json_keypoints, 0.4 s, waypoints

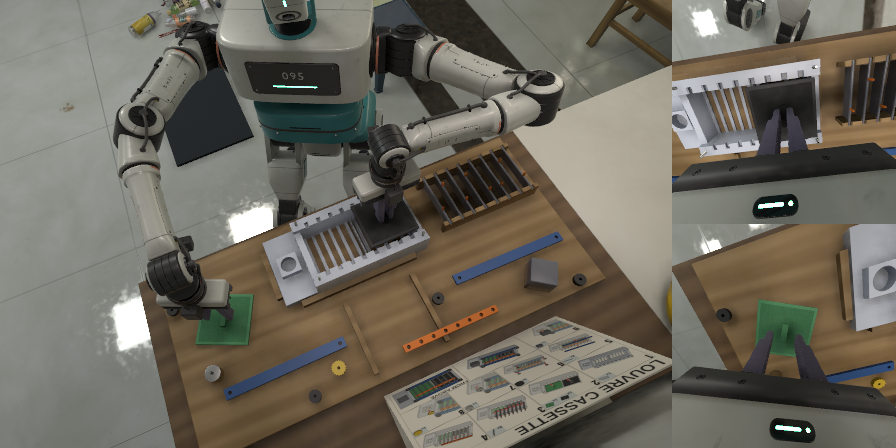R 624 -135 68, 0 0 -100, -8 100 0, 40. L 372 215 104, 0 0 -100, -49 87 0, 11. Base. Camera 843 216 1006, -43 -11 -89, -10 99 -7
{"right": {"points": [623.6, -135.0, 187.6, 626.1, -164.7, 67.6, 621.5, -104.6, 67.7]}, "left": {"points": [371.8, 215.1, 223.7, 364.2, 228.4, 103.7, 379.4, 201.4, 103.8]}, "base": [0.0, 0.0, 0.000]}

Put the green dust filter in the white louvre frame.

{"right": {"points": [623.3, -132.9, 176.5, 624.9, -163.9, 56.7, 620.3, -103.8, 56.2]}, "left": {"points": [372.8, 213.8, 212.5, 365.8, 225.6, 92.4, 379.3, 201.3, 92.5]}, "base": [-0.1, 0.0, 0.000]}
